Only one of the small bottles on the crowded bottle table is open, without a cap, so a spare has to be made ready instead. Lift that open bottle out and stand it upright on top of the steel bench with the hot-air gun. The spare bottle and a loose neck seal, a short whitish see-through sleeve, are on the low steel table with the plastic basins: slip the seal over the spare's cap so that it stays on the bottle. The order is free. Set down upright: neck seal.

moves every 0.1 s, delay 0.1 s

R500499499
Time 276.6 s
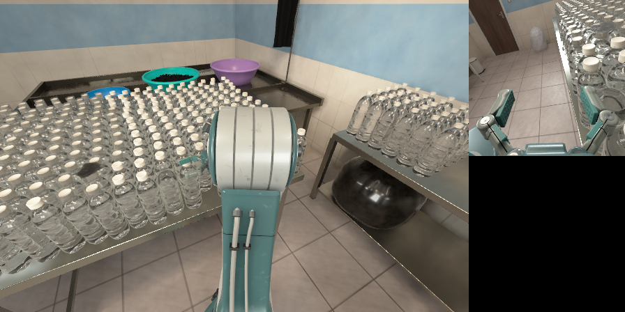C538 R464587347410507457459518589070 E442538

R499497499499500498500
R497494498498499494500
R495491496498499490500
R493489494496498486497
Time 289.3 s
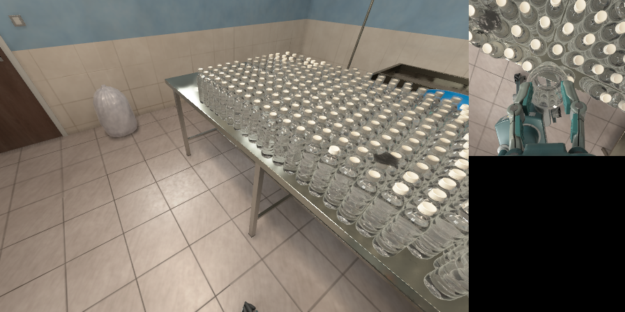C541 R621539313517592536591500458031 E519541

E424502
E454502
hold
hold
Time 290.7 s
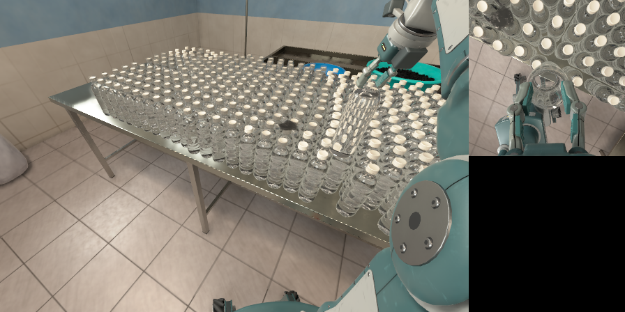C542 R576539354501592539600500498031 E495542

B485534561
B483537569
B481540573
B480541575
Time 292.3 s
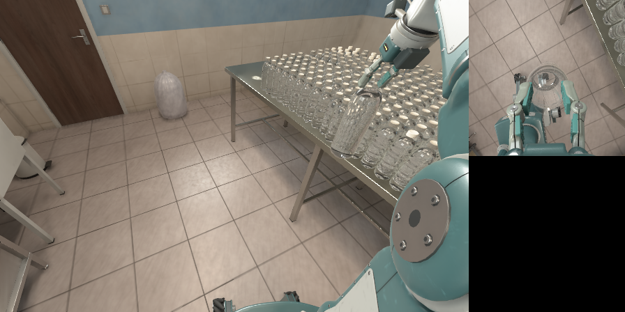C542 R577539354501592539600500497031 E495542

R495496498500500500500 B506530546
R494496498 B508536557
B509539566
B509541571
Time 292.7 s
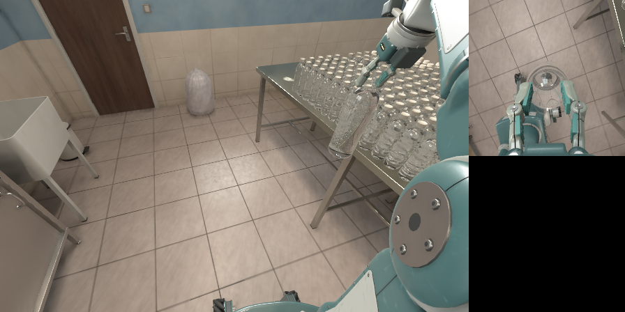C542 R575539354501592539600500498031 E495542

B509543575
B509544577
B509543575
B508542572
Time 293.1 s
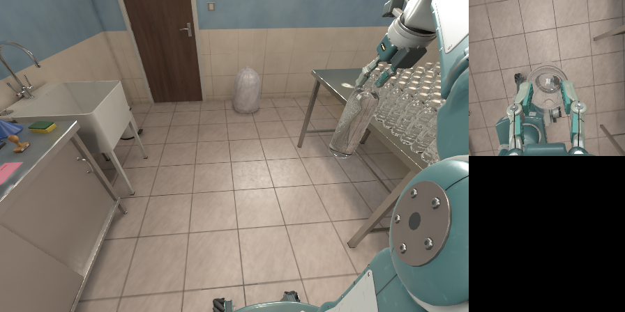C542 R576539354501592539600500497031 E495542

B508539567
B507534559
B507528549
B505521538
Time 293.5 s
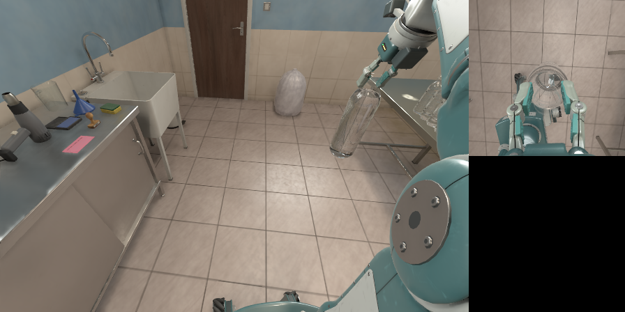C542 R576539354501592539600500497031 E495542

B504514526
B502507513
B503503507
B506505513
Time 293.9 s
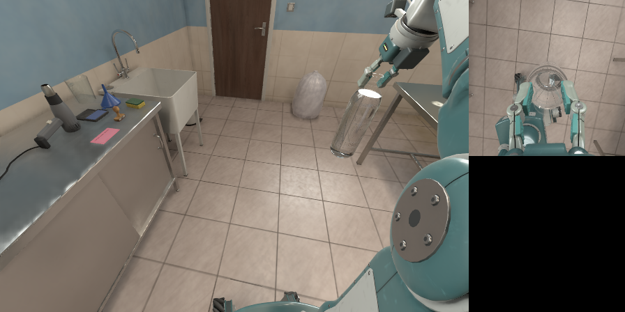C542 R577539354501592539600500497031 E495542

B513510527
B519516540
B524522551
B528525560
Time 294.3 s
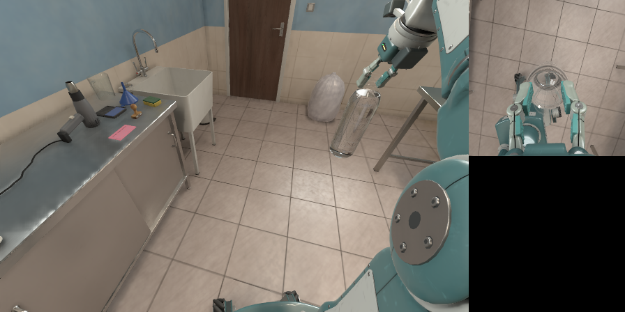C542 R576539354501592539600500497031 E495542

B531527567
B533529573
B534530576
B534530576
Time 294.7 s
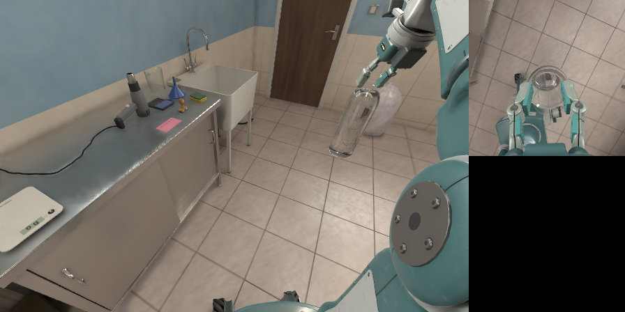C542 R576539354501592539600500497031 E495542

B533528573
B531527570
B528524564
B524521554
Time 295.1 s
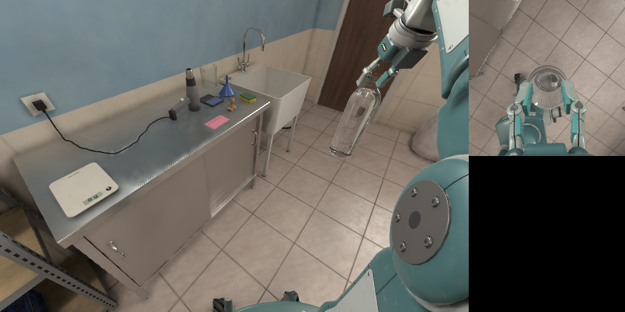C542 R576539354501592539600500497031 E495542

B520517544
B515512532
B509507519
B504502508
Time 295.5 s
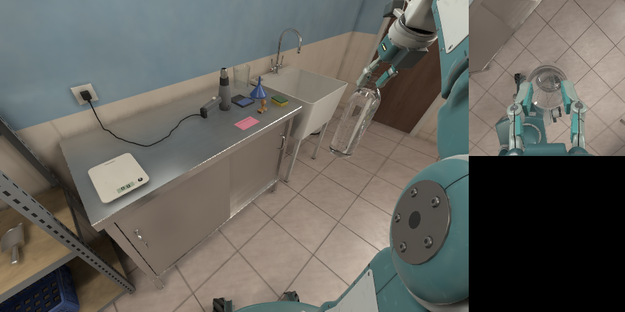C542 R576539354501592539600500497031 E495542

B505499509
B512499520
B521501533
B529502545
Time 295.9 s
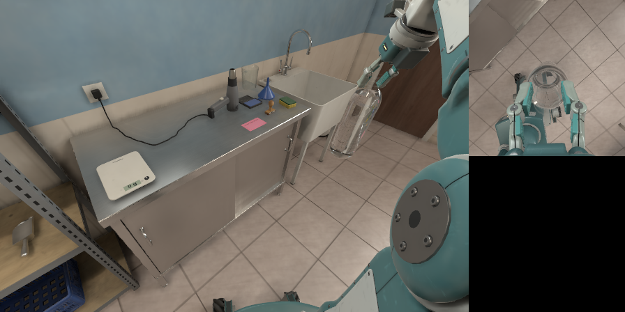C542 R577539354501592539600500497031 E495542

B535503556
B540503565
B543503571
B546503575
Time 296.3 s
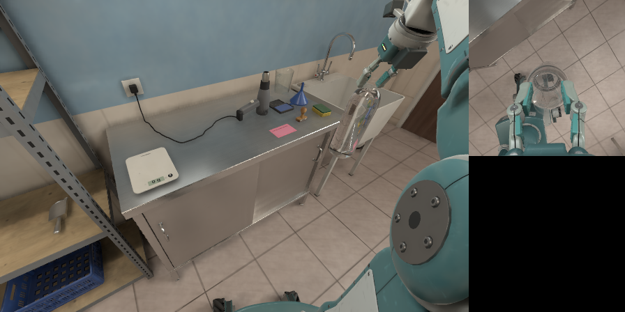C542 R576539354501592539600500497031 E495542

B546503576
B545504575
B543504573
B540503567
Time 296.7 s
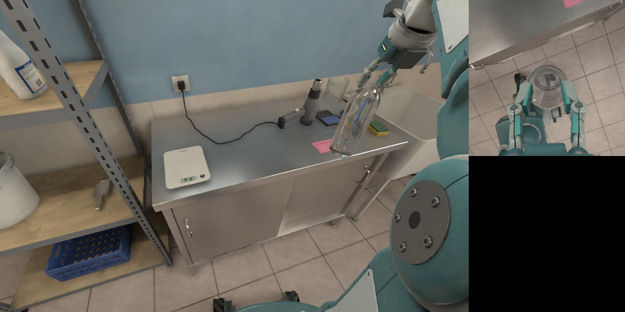C542 R576539354501592539600500497031 E495542

B535502558
B529501549
B522501537
B514500525
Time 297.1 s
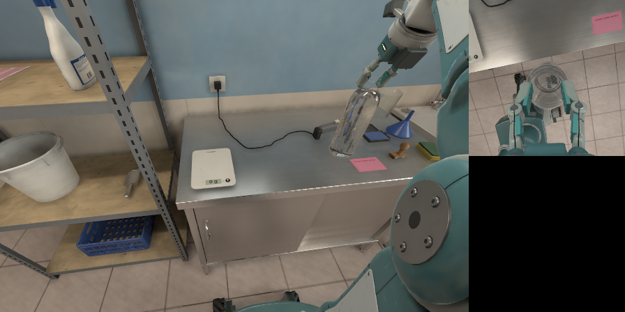C542 R576539354501592539600500497031 E495542

B506500511
hold
hold
R499504506 B500500500
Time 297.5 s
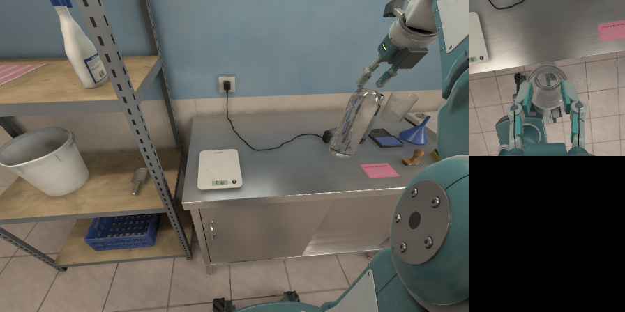C542 R576539354501592539600500497031 E495542

R499512515500499500500
R498521524500498500500
R498527530500497500500
R497531534500497500500
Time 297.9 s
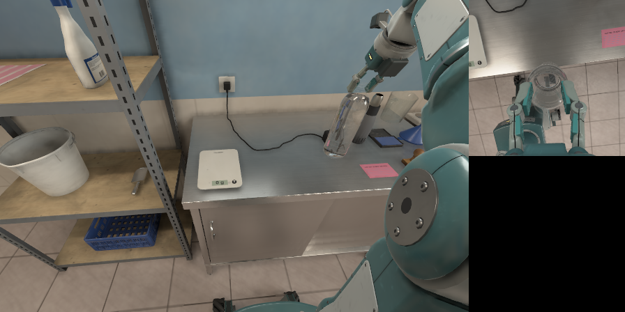C542 R576547362500592539600500499031 E495542

R497532535500497500500
R497531534500497500500
R497532535500497500500
R498531531500497500500
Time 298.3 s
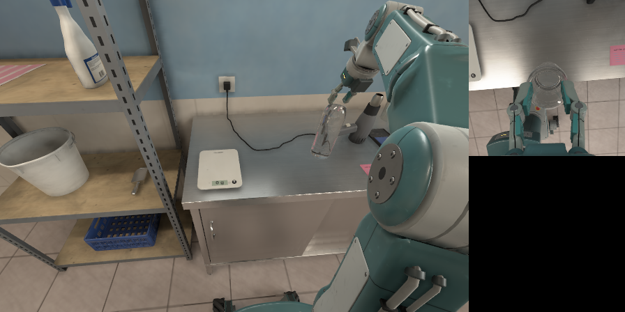C542 R574562378499592539600500504031 E495542

R498531524
R499532515501499501500
R499532507
R500530501
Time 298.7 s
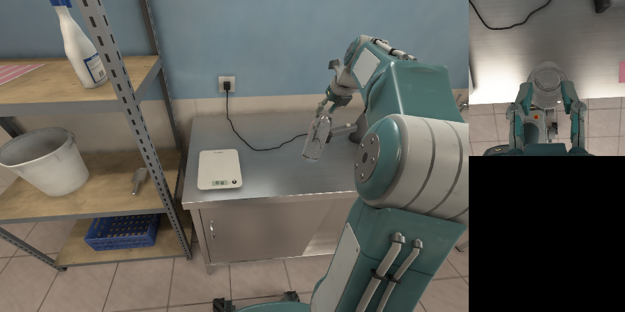C542 R574577388497592539600500507031 E495542

R500528499
R500520498
R500512498
R500507498
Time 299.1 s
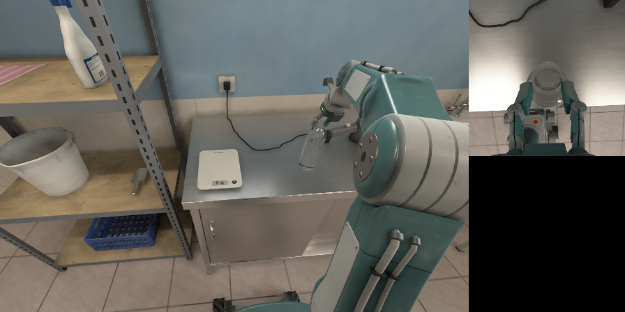C542 R574589388497592540600500506031 E495542

R500507498
R500506498
R500504499
R500502499
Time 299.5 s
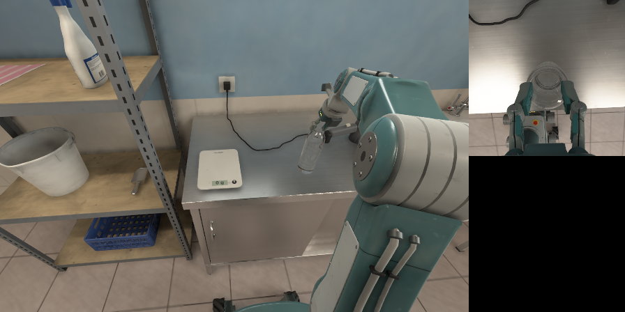C542 R574593388497592540600500506031 E495542

hold
hold
R500500499499500500504
R500500499499500500524
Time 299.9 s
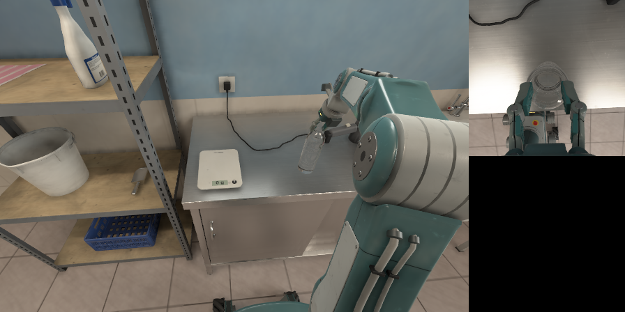C542 R574593388497592540600500506031 E495542

hold
hold
hold
R501496498
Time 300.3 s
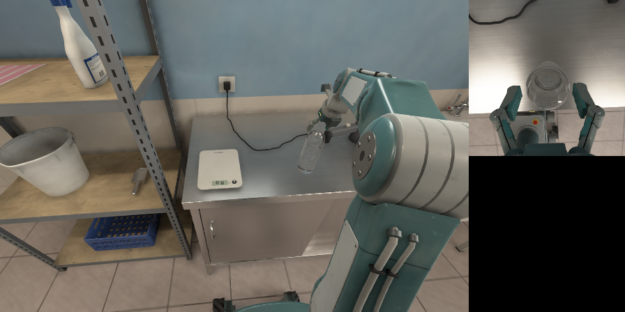C542 R574593388497592539600500506055 E495542

R501488495
R501479490
R502475481
R503476473500502500500
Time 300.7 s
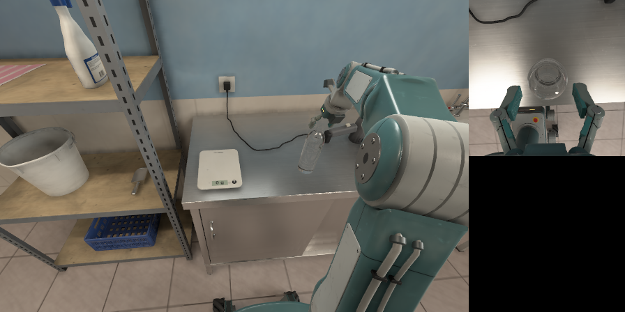C542 R574588386497592539600500506055 E495542

R504482461500504500500
R506489451500505500500
R506492447500505500500
R506493446500506500500
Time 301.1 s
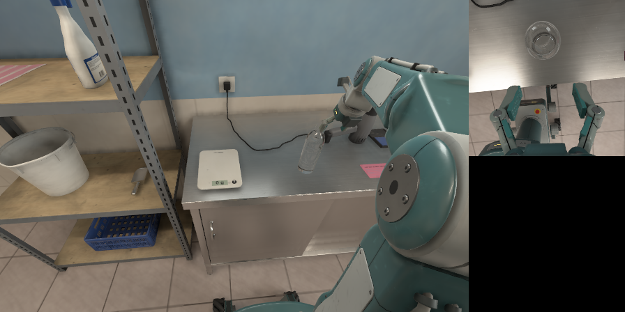C542 R576581368500592539600500501055 E495542

R507493445499506500500
R507493445499506500500
R506494446499506500500
R506494447499506500500
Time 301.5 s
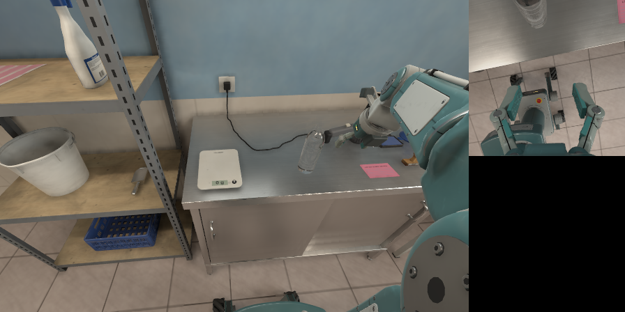C542 R578579345503592539600500492055 E495542

R506493449499506500500
R506494454499505500500
R504496469499503500500
R502498486
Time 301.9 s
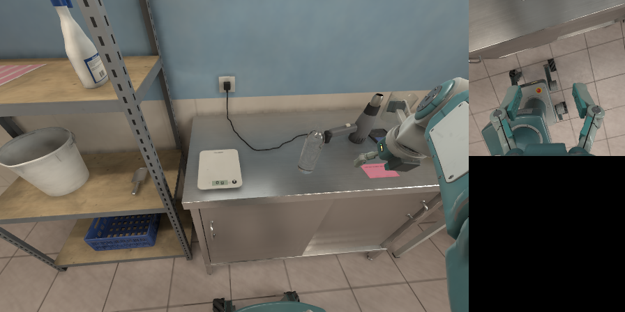C542 R580577325506592539599500484055 E495542

hold
hold
hold
R501498500
hold
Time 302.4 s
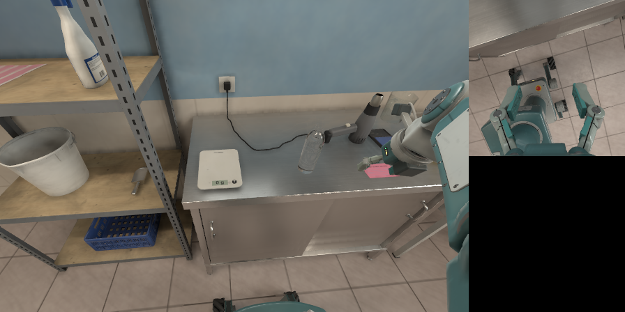C542 R581576323506592538599500484055 E495542

B499494494
B497484482
B494471469
B491460457
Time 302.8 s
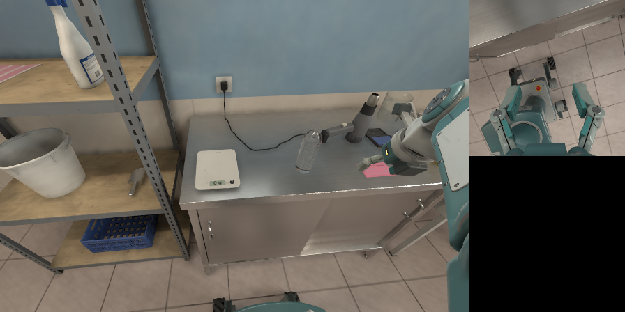C542 R581576323507592538599500484055 E495542

B488450447
B486444439
B485440434
B483438430
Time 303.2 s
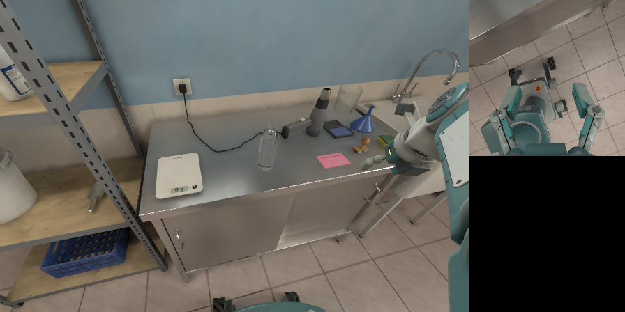C542 R582576323506592538599500483055 E495542

B483437429
R499499499 B483439430
B485443434
B486448441
